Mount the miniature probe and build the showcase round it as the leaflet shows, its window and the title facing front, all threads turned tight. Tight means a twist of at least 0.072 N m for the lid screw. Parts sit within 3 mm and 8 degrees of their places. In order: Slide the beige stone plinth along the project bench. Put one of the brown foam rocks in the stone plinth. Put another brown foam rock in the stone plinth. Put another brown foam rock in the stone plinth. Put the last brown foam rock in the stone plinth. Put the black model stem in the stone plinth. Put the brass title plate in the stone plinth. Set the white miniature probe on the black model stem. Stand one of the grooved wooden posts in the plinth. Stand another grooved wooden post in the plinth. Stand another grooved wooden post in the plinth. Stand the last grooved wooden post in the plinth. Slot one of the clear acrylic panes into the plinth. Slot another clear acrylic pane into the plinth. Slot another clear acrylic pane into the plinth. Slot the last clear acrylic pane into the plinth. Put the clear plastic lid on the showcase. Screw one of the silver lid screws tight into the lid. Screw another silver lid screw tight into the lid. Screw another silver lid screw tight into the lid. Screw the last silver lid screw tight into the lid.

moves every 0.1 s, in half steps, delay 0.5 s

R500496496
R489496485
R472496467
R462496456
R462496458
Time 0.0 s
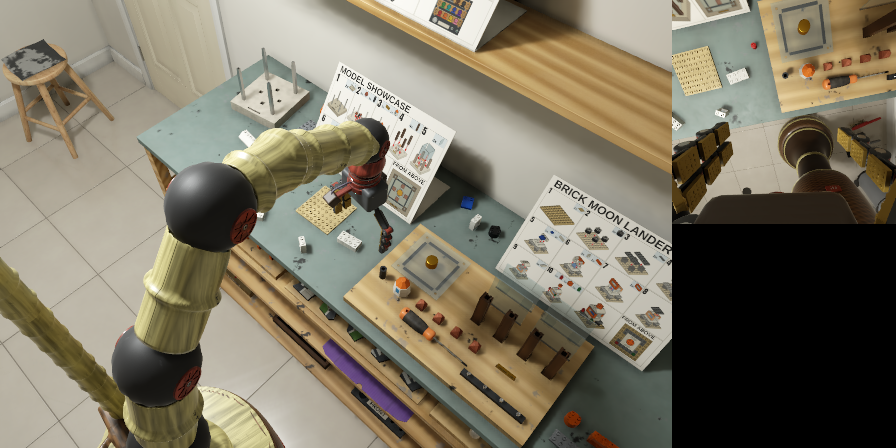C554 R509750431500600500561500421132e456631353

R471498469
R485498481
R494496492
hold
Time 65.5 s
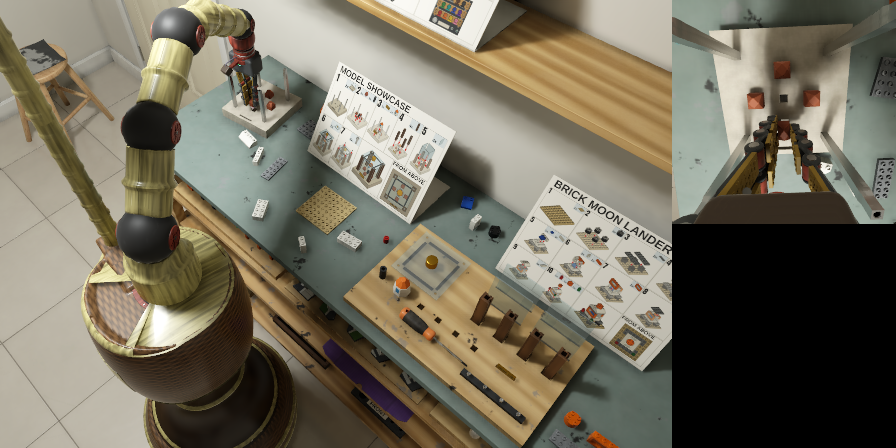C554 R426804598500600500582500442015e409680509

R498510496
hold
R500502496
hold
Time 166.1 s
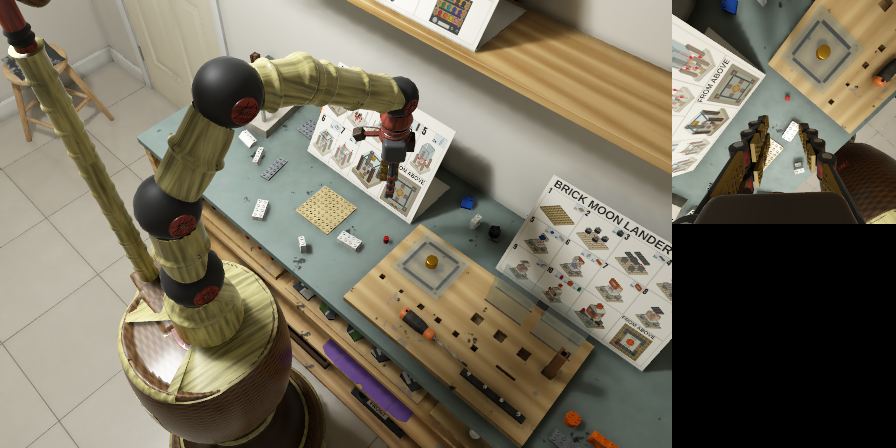C554 R532762468500600501493501400040e454643418

R593504398498522498500
R595504398498522498500
R595506398496522498500
R595506398496522498500
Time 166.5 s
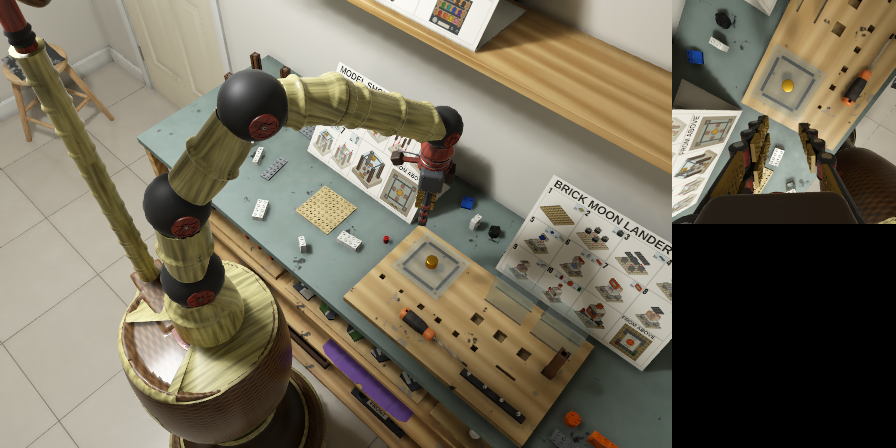C554 R551763447499600501476501403040e464646413

R593508398498522498500
R593508398498522498500
R593510400498520498500
R593510400498518498500
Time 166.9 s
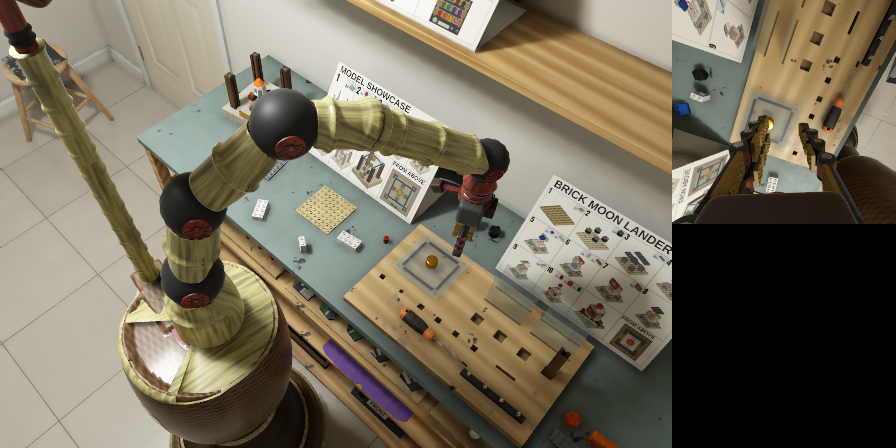C554 R570764426499600501461500408040e477651407

R591514400498518498500
R589516402498518498500
R561512433498512496500
R525504471
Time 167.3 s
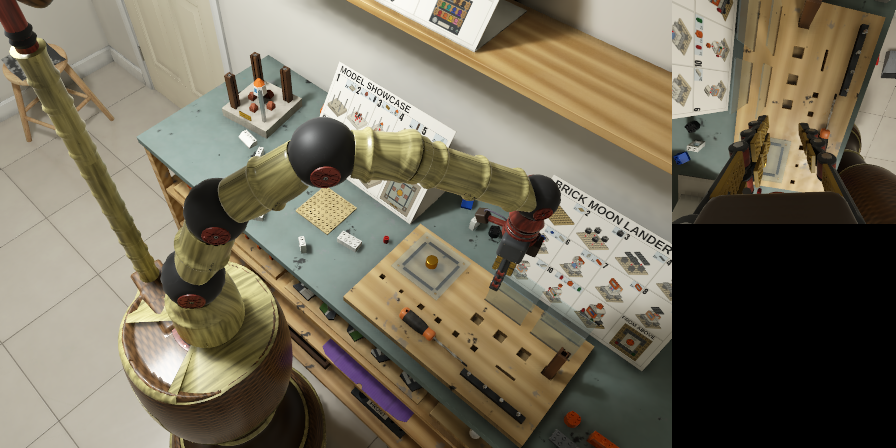C554 R590767405499600500447500415040e491660400

hold
R494492506498500498500
R498498502
R504502496
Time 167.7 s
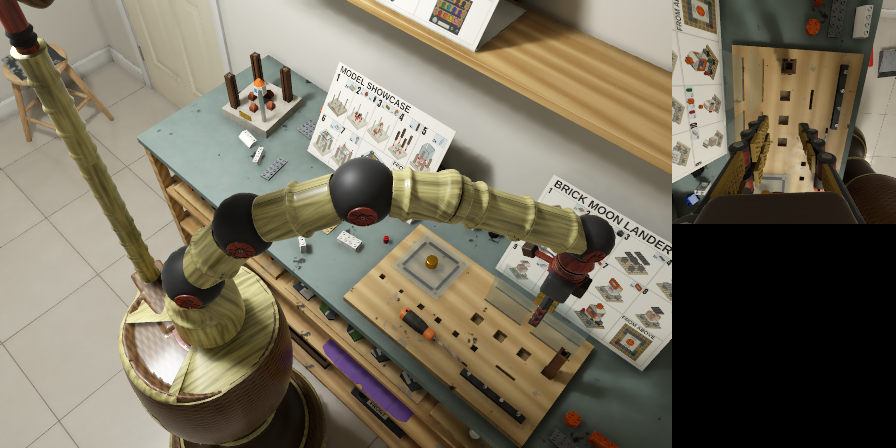C554 R607771386499600500438499422040e505673391

R530512467500506500500
R557522437500512500500
R559538431502512500500
R542546450500510500500
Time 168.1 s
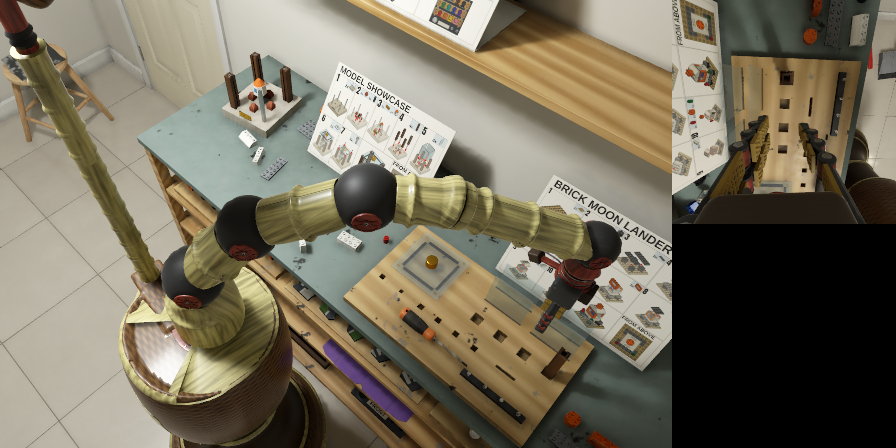C554 R607770386500600499438500422040e505673392

R517534477
R502518496
R496502502500500496500
hold
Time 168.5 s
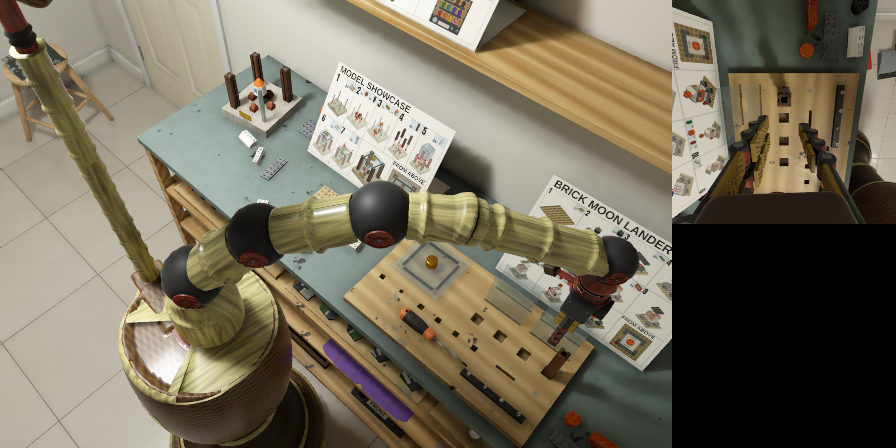C554 R617775375499600500433499426040e514684386

hold
R498500500
hold
hold
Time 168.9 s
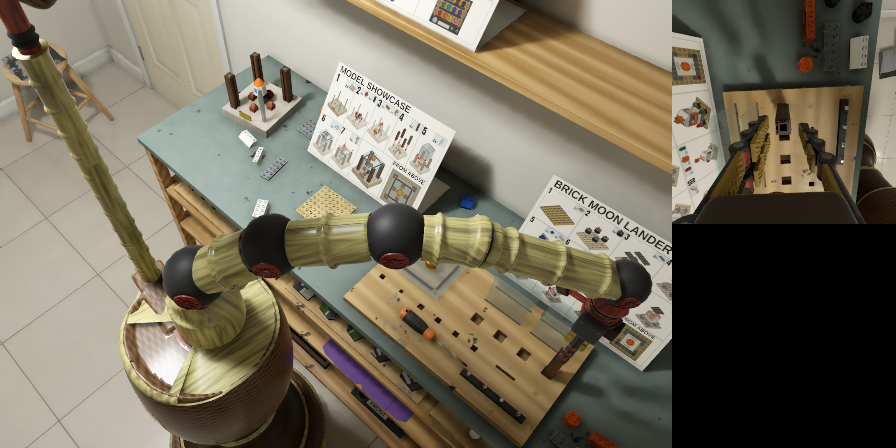C554 R619781373499600500431499427040e517689385

R494494502
R492494506
hold
hold
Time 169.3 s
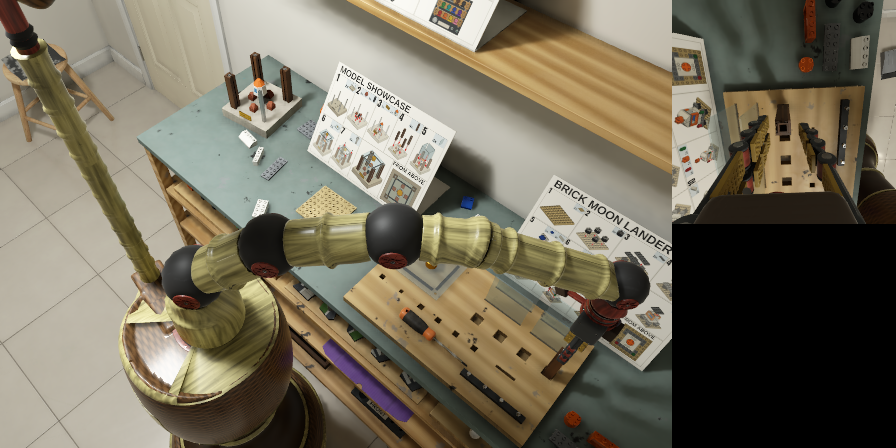C554 R619781372500600500431500427040e517689385

R496498502
hold
hold
R496516502
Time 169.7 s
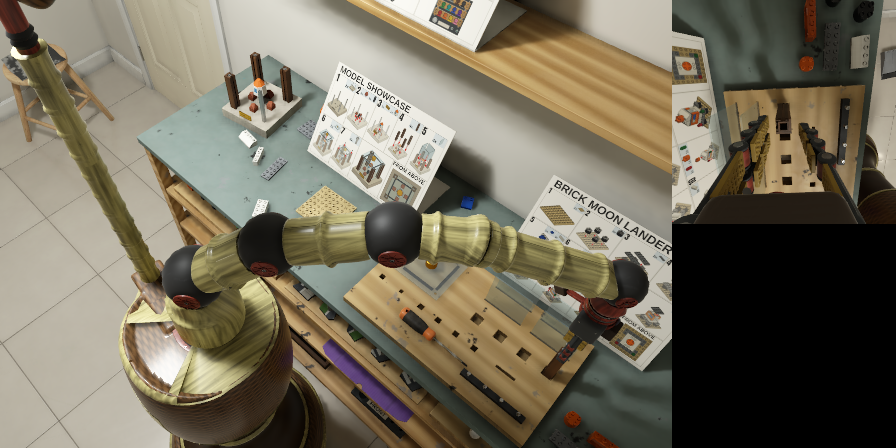C554 R619781373500600500431500427040e516688385

R496542504
R494570504
R498582502
R498584500
